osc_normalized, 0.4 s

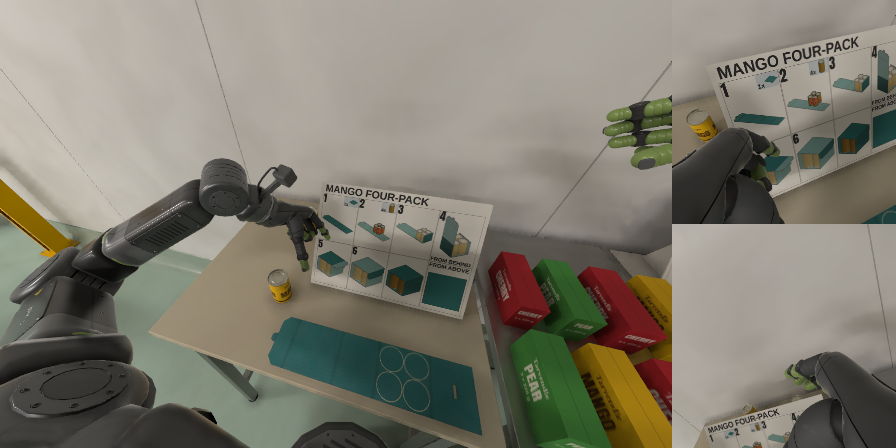R 412 -153 493, 19 87 -47, 98 -20 2, 96, tips 15 -12 123, 21 106 124, 4 106 125, -13 107 122, -28 104 102. L 383 206 215, -14 -53 -84, -98 -5 19, 72, tips 15 12 123, 15 -105 124, 6 -44 75, -10 -40 66, -22 -39 60. Base. Head 23 39. Camera 90 34 575, 70 30 -65, 38 -92 -1

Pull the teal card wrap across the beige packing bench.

[0.001, -0.003, -0.001, 0.000, 0.000, 0.000, -1.00, 0.000, 0.000, 0.000, 0.000, 0.000, 0.000, 0.000, 0.000, 0.000, 0.000, 0.000, 0.000, 0.000, 0.000, 0.000, -0.265, -0.601, -0.318, -0.029, -0.110, -0.709, -0.49, 0.000, 0.000, 0.000, 0.000, 0.000, 0.000, 0.000, 0.000, 0.000, 0.000, 0.000, 0.000, 0.000, 0.000, 0.000, 0.000, 0.000, 0.000, 0.000, 0.000]
